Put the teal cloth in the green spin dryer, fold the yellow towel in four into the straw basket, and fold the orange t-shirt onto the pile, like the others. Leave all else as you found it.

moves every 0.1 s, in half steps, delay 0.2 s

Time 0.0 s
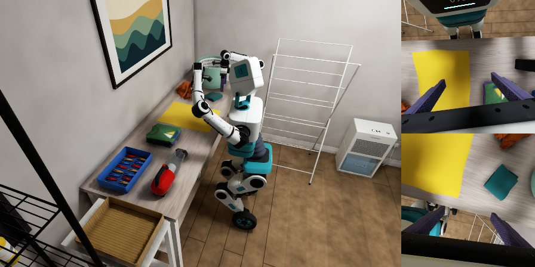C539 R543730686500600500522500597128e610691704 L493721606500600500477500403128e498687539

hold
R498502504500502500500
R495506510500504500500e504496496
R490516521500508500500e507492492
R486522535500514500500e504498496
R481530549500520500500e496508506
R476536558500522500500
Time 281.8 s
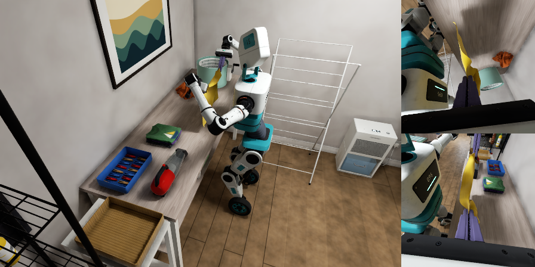C539 R533693681475567430406501535002e605692753 L502693600526566570410492542002e520688500

R494502502502502502500 L494500502498498500500
R484504505506502502500 L484500503496498504500e496488506
R471508510510500505500 L470502506493500508500e489478513
R459512513512502505500 L457502511493500510500
R449514516516502505500e470484496 L449502514491498511500
R442514520518502507500 L443502514489498515500
R440514520520504507500 L439502514489498517500
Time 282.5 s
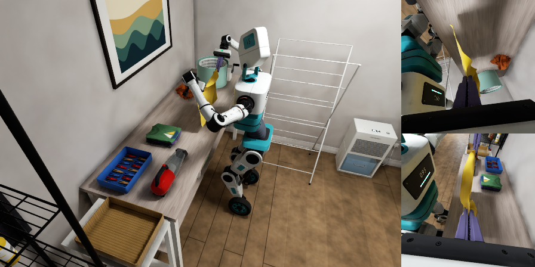C539 R525695683472571436407495536002e599689752 L495693602522571567410489542002e516683505

R440514520520504507500 L439502516489498515500
R440514520519502509500 L441502516489496515500
R440514520517502509500 L441502514489496515500
R442514520518504507500 L439502514489498515500
R442514520518504507500e469484488 L439502514491498515500
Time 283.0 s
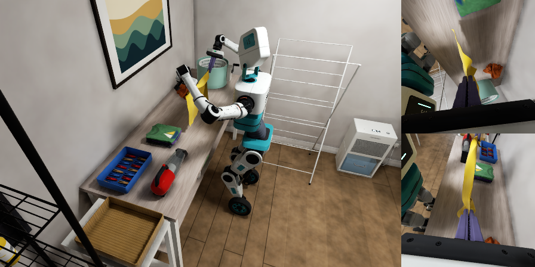C539 R509699689466579450408483535002e588685750 L479694606511580559411481542002e509676515

R442518520518502507500e473486488 L443504516491498515500
R445520518515502509500e475494490 L445506516493496516500
R447524518513504509500e478500492 L445512518495496516500
R448528520511504509500e478500492 L447514518495496514500
R448530520512504507500 L449514518497496514500
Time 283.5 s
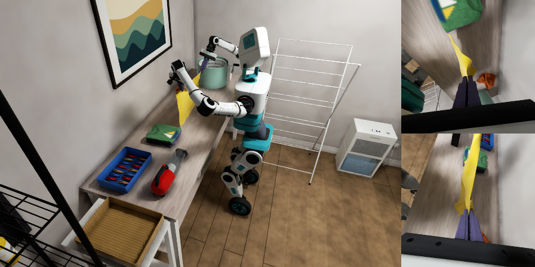C539 R494704694460584463410472533002e580683747 L463695611499585552414473543002e504672524

R449530518512504507500 L449514518497496514500
R449530518511504509500 L447514518497498514500e492492522
R449528518509502509500 L449514518497498514500
R455526519510502507500 L453512517497496514500
R461522515510504507500 L459512513497496512500
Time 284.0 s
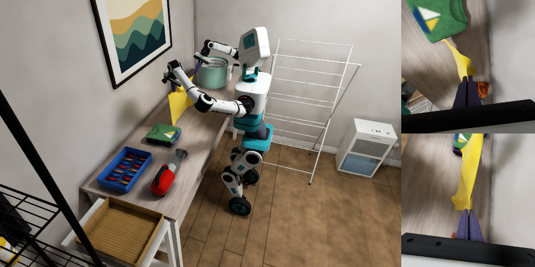C539 R480712699454584473413463533002e574685745 L448699616487586549417464542002e501670530

R471516512 L471506510499498508500
R481508507504502504500 L483504507500498506500
R492504503 L492502503
hold
hold
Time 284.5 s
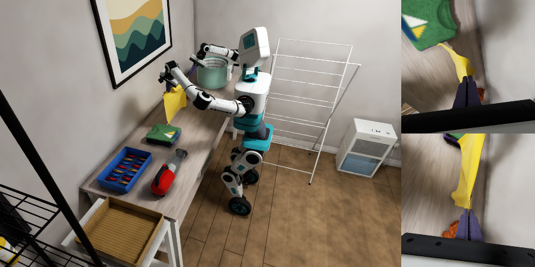C539 R471716703450584479416457532002e571686743 L440701619479586547419458541002e500670533

hold
hold
hold
R500500500
hold
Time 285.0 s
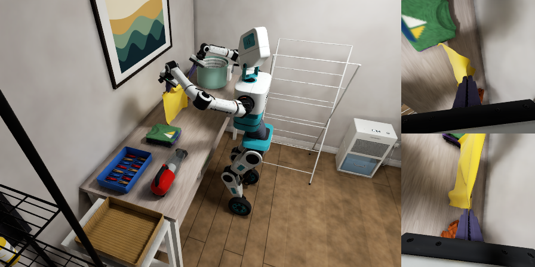C539 R471716703449584479416457532002e571686744 L440702619479586547419458540002e500670533

hold
hold
hold
hold
hold
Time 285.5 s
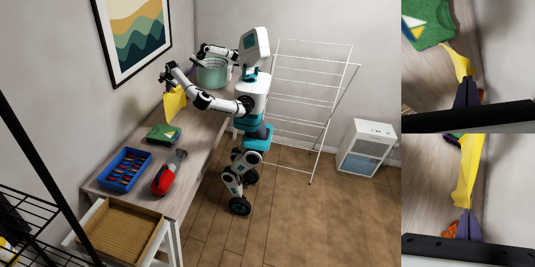C539 R471717703449584479416457532002e571686743 L440702619479586547419458540002e500670533

hold
hold
hold
hold
hold
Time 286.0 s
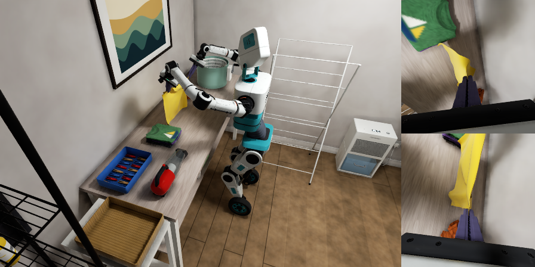C539 R471717703449584479416457532002e571686743 L440701619479586547419458540002e500670533

hold
hold
hold
hold
hold
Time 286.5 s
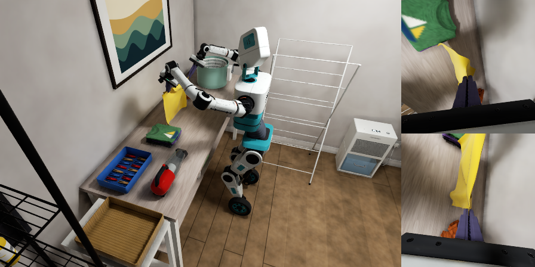C539 R471717703449584479416457532002e571686743 L440701619479586547419458540002e500670533

hold
hold
hold
hold
hold
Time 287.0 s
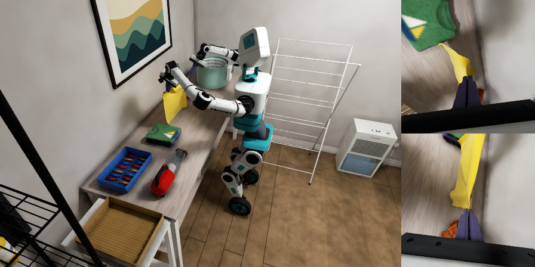C539 R471717703449584479416457532002e571686743 L440701619479586547419458540002e500670533

R504502506 L504500506
R509504515 L507500515500502500500
R516506525500498498500 L514502523
R520510529 L520504527
R521518521502500498500 L525514520498500502500
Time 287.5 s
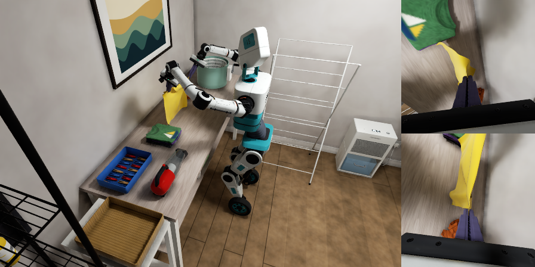C539 R473717706450584479415457532002e573687745 L442702622480586547419458541002e499670535

R521526510e525504512 L526524508
R520532499502502498500 L526532496498500502500
R520534495504502498500 L529538490498498502500
R521538493 L529540490496498502500
R521536493502502498500 L527538490
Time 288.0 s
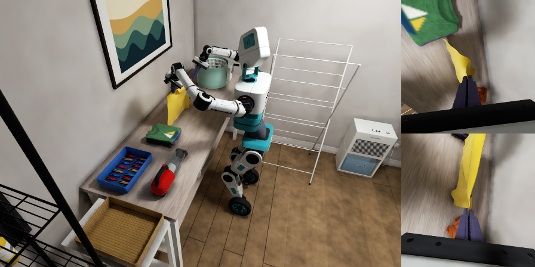C539 R479725708451585481415458531002e578689748 L449709624478586546419458541002e501671530

R519538493502502498500 L529538490496498500500
R519536493504502498500 L527540488
R521534493 L529538488496500502500
R521534491502500498500 L529538488496500502500
R523530492502500496500 L531534488496498500500
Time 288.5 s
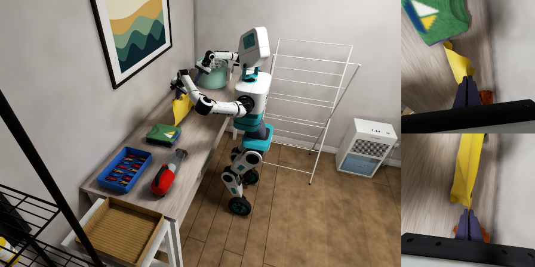C539 R485735706452586484415458532002e582692750 L458720620476587542420458542002e503675524

R525526490502502494500 L535534486494498496500
R527522490503502492500 L537532485494498496500e509500487
R529520488503502492500 L537530485494498496500e509500487
R529520488501502492500 L537528485494500496500e509502487
R529520488501500492500 L537530483494500494500
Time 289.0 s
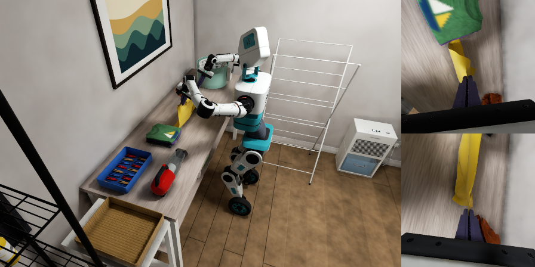C539 R492742703456589487413462532002e584694750 L467729617478590538418462542002e505676520

R529520488501500492500 L537530485494498494500
R529520488501502492500 L537532485492498495500
R527520488501502492500e504492500 L537532483492498495500
R527518488503500492500e502494500 L537530483494500494500
R529518488503500492500 L537528485494500494500
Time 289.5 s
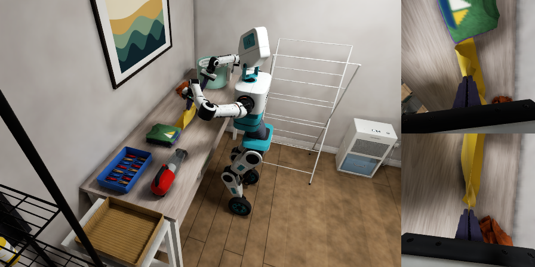C539 R499747699463592488411468533002e585694751 L477738612482593532415468543002e506678517

R529520488501502490500 L537530485492498493500
R529520490501502490500 L537530485492498495500
R529518486501500490500 L537530483492498493500
R531516486501500488500 L539530483493500491500
R531516486501502486500 L539530483491500489500
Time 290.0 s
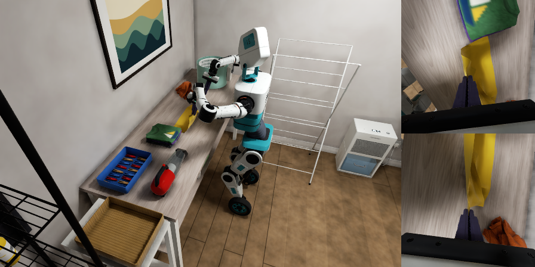C539 R507752696471595489409476533002e585694751 L488746608487595526413476544002e507680515

R531516484501502486500 L539530483491498489500
R533516484501500486500 L539530483491500489500e498498502
R533514484499500486500 L539530483491500489500e498496504
R531512486499500486500 L537526483491500491500
R523510490501500488500 L527520486492498493500
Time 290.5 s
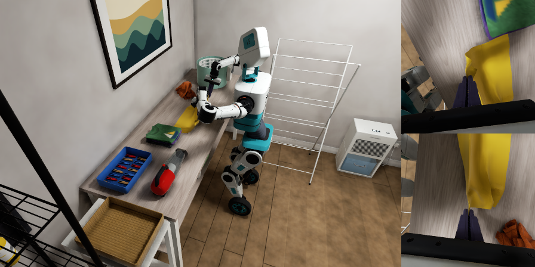C539 R515756692482598490407486534002e583694750 L497753603495598519412486545002e506680516

R515506493501500492500 L517514491494500494500
R508504497 L508506497
hold
hold
L500500500
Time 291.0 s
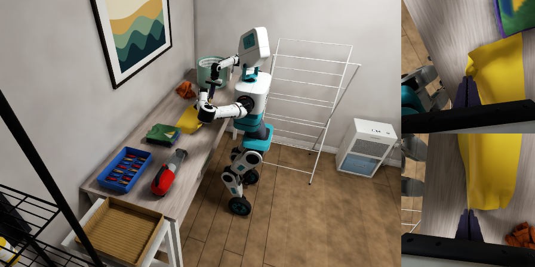C539 R519758690488599490406492534002e581695749 L502756601499599515411492545002e506680517

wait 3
R502502500 L502504498
R506508498 L506510498500498500500
R512514497502502498500 L512516499498498500500
R516518497 L514522497
R518520497500500496500 L516524497496500498500
R518520497500500496500 L516524497
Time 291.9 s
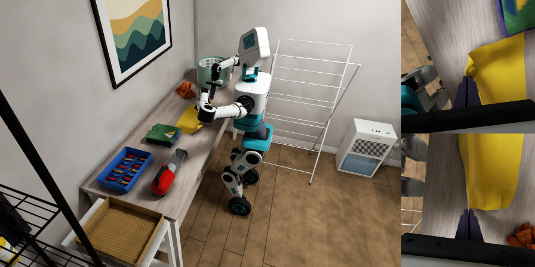C539 R521760690488599491407492535002e582695750 L503759601498599515411492545002e505681517

R518520497e504500500 L516524497
R518520497502500498500 L516524497498498500500
R516520497502500496500 L514524497496498500500
R516524497 L512524497496500498500
R514524497500500496500 L506524498496500498500
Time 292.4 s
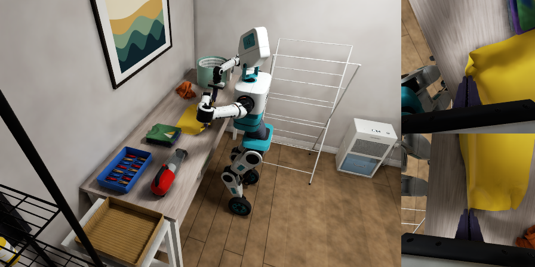C539 R525765689490599492407494535002e582697750 L508766600499599512410494544002e503682519

R512524497502500496500 L500524500496500498500
R508526497502500494500 L494524502496500498500
R506524498500502494500 L490524501494500498500
R504518500500502494500 L490518501496500496500
R504512500500500496500 L494512502496500496500
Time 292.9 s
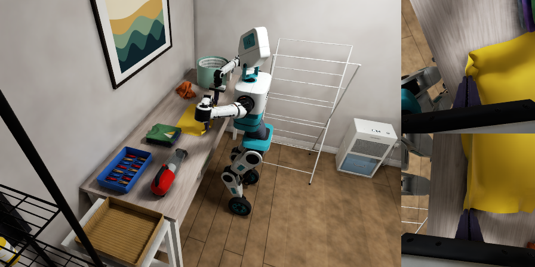C539 R529772688495600493406497535002e581699750 L508772600501600509410497544002e500684523

R502506500 L498512498
hold
hold
R500500500
hold
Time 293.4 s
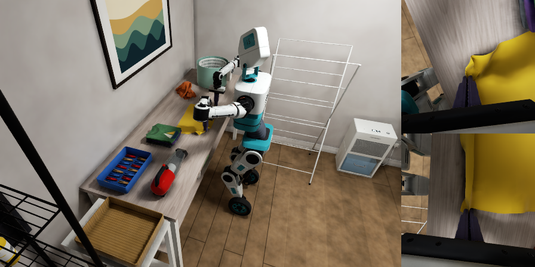C539 R529774688497600493407499535002e580700750 L507774601503600507410499544002e499685525

L502500498500500500514
L502500498500500500507
L504500498500500500515e502492502
L506498498
L506496498500500500511
R500500500 L504496498
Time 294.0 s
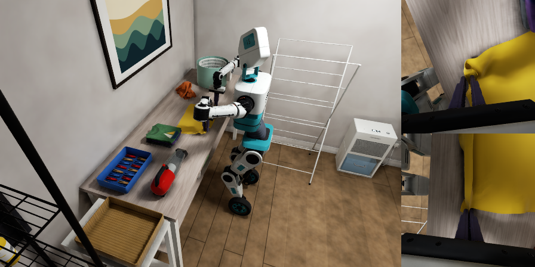C539 R529775688497600493406499535002e580700750 L507774600502600507410499544009e499684525

L504498500
hold
L500500500
hold
hold
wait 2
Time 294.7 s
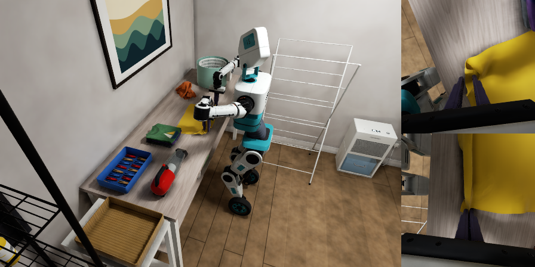C539 R529775688497600493406499535002e580700750 L508774600502600507410499544024e499684524

L500484500
L498466502
L496460502498504500500
L494464504498508500500
L492476505498514500500
L492486505498518502500
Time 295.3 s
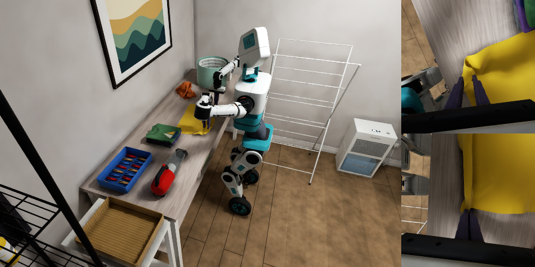C539 R529775688497600493406499535002e580700750 L507766601503600506412499547024e500681524

L492492503498520502500
L492492503498520502500
L492492503498520502500
L492492505498522502500
L492492505498522502500
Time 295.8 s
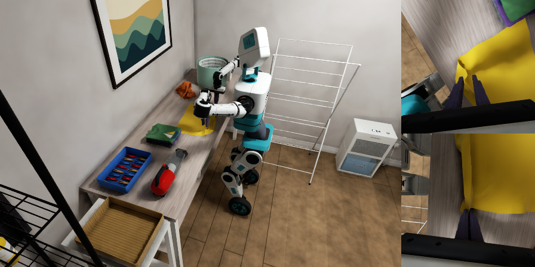C539 R529775688497600493406499535002e580700750 L505763602502600503423499564024e500679526

L492492505498520502500
L492492503498520502500
L490494503498520502500
L490494505498520502500e497490512
L492492505498520502500
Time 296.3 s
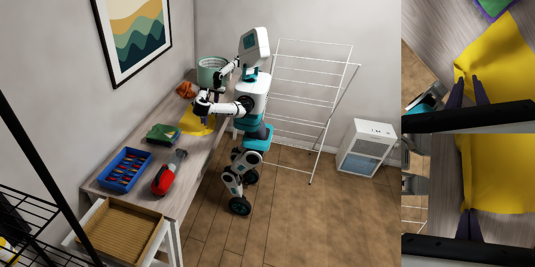C539 R529775688497600493406499535002e580700750 L503761603501600501436500576024e498679529

L494492504498518502500
L494494502498514500500
hold
hold
hold
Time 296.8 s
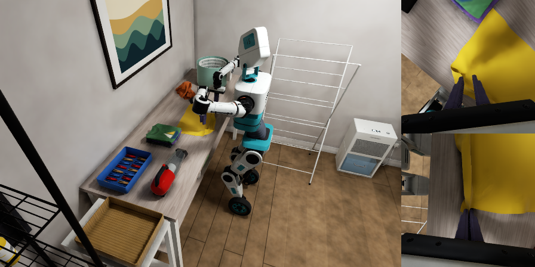C539 R529775688497600493406499535002e580700750 L501759604501600499447501585024e498677531

L500508506502502500503
L499518510502502498495
L497524512502502496500
L497526514502504496492
L499528514504504496500
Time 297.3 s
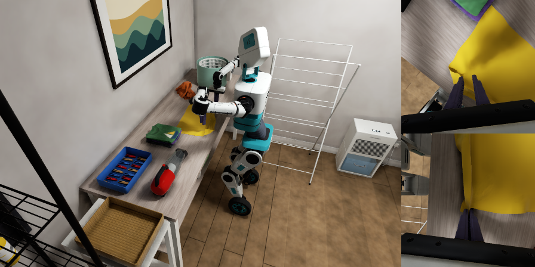C539 R529775688497600493406499535002e580700750 L501763606502600501448500585024e497679532

L499528514504504496500
L497528514504504496500
L497528512
L500530506
L502530500500500500503
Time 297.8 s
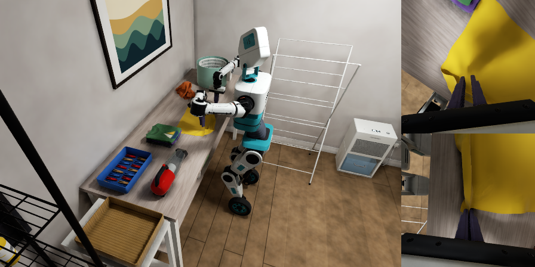C539 R529775688497600493406499535002e580700750 L500770609505600503451500587016e494683535

L505524492
L509518487
L511510481
L514504475502500500495
L516500473e514498471
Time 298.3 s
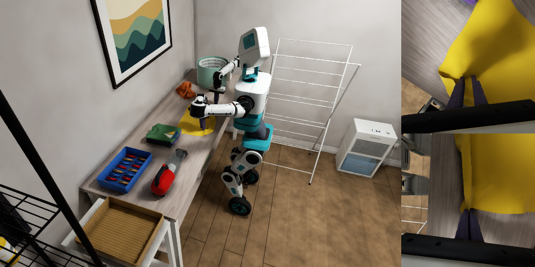C539 R529775688497600493406499535002e580700750 L502776607505600503451500587019e494686533

L516500471e516492475
L516500473e514502475
L516500473e514506473
L516500473
L514500471500500498500
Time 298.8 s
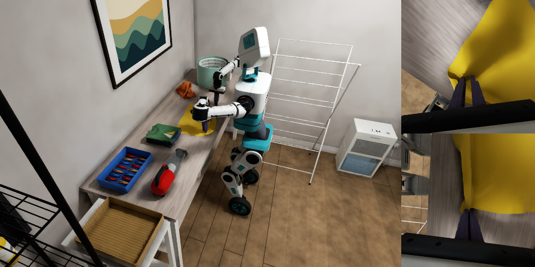C539 R529774688497600493406499535002e580700750 L506776599505600504451499587014e498686525

L514500471500500496500
L516500473500500494500
L516500473502500494500
L516500473502500494500
L516500473502502496500
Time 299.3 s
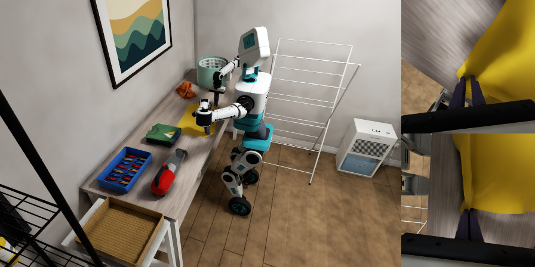C539 R529775688497600493406499535002e580700750 L510776592509599506451499587014e504689516

L516498473502500496500
L514496473502500496500
L512494477500500496500
L509484485
L505476490500500498500
